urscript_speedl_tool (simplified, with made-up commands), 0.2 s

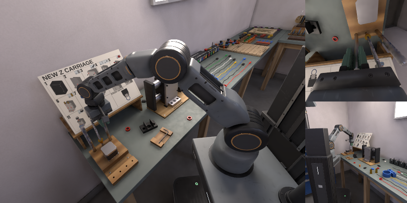R -267 465 479, -1 100 1, -71 0 -70, 16. Base. Camera 637, -5 61 79, 100 8 0

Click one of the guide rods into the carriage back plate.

speedl(in_tool([-0.001, -0.006, -0.129, 0.00, 0.00, 0.00]), a=5)
rq_move(255)
set_base([0.000, 0.000, 0.00])
